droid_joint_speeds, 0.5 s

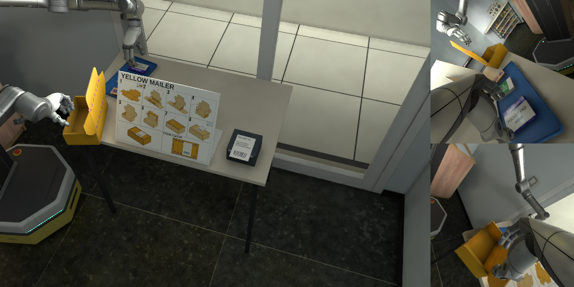R joints 50 64 -48 124 98 -56 -48, 548 -143 993, 24 15 -96, -24 97 9, 44, tips 14 20 134, 25 81 136, 7 81 136, -11 82 132. L joints 46 46 -29 64 96 -88 -101, 698 360 860, 23 -8 -97, 32 95 0, 72, tips 11 -7 134, 25 -95 136, 6 -95 135, -12 -96 131. Torso joints 751. Base. Camera 1190 -1081 2090, -5 61 -79, 100 7 -1

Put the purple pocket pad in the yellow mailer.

[0.00, 0.00, 0.00, 0.00, 0.00, 0.00, 0.00, 0.57, 0.000, 0.000, 0.000, 0.000, 0.000, 0.000, 0.000, 0.000, 0.000, 0.000, 0.000, 0.000, 0.18, -0.18, -0.10, -0.52, -0.04, -0.14, -0.18, 0.31, 0.001, 0.000, -0.002, 0.000, 0.000, 0.000, 0.000, 0.000, 0.000, 0.000, 0.000, 0.000, 0.000, 0.000, 0.000, 0.000]
